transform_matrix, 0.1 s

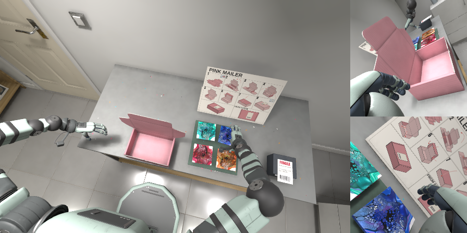R 572 -407 896, 3 0 -100, 100 3 3, 81, tips 13 -31 89, 18 110 90, 3 111 91, -11 111 88. L 402 276 966, -12 -28 -95, -52 84 -18, 78, tips 12 6 105, 17 -84 105, 4 -85 106, -11 -85 102. Base. Camera 253 -172 1819, 38 9 -92, 24 -97 0
right matrix: -0.029 0.999 0.034 0.572 1.000 0.029 0.003 -0.407 0.002 0.034 -0.999 0.896; gripper: 0.081; thumb: 0.013 -0.031 0.089; index: 0.018 0.110 0.090; middle: 0.003 0.111 0.091; ring: -0.011 0.111 0.088
left matrix: -0.846 -0.518 -0.123 0.402 -0.471 0.836 -0.281 0.276 0.248 -0.180 -0.952 0.966; gripper: 0.078; thumb: 0.012 0.006 0.105; index: 0.017 -0.084 0.105; middle: 0.004 -0.085 0.106; ring: -0.011 -0.085 0.102
base: 0.000 0.000 0.000

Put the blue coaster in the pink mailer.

right matrix: -0.011 0.999 0.034 0.584 1.000 0.011 0.002 -0.406 0.002 0.034 -0.999 0.884; thumb: 0.012 -0.031 0.089; middle: 0.003 0.110 0.091
left thumb: 0.013 0.005 0.105; middle: 0.004 -0.085 0.105
